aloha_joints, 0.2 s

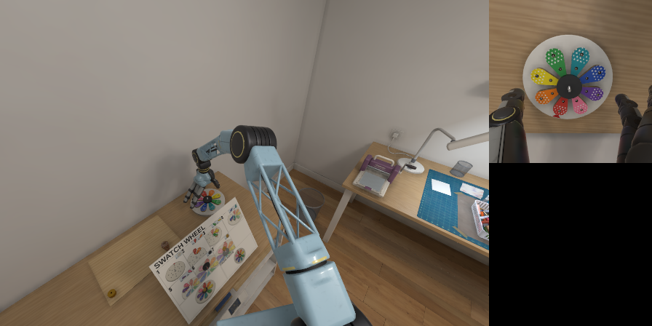R joints -7 64 20 69 -19 51 -100, 850 261 883, -3 4 -100, -62 78 5, 152, tips 0 -92 176, 30 124 157, 0 91 178, -30 125 157. Torso joints 594. Base. Camera 25 187 1757, 77 -15 -63, -19 -98 0
[-0.114, 1.110, 0.346, 1.208, -0.332, 0.894, -1.746, 1.00, 0.000, -0.092, 0.176, 0.030, 0.124, 0.157, 0.000, 0.091, 0.178, -0.030, 0.125, 0.157, 0.594, 0.000, 0.000, 0.000]

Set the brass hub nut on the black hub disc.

[-0.122, 1.100, 0.347, 1.230, -0.335, 0.882, -1.739, 0.98, 0.000, -0.086, 0.175, 0.030, 0.124, 0.158, 0.000, 0.084, 0.178, -0.030, 0.124, 0.157, 0.594, 0.000, 0.000, 0.000]
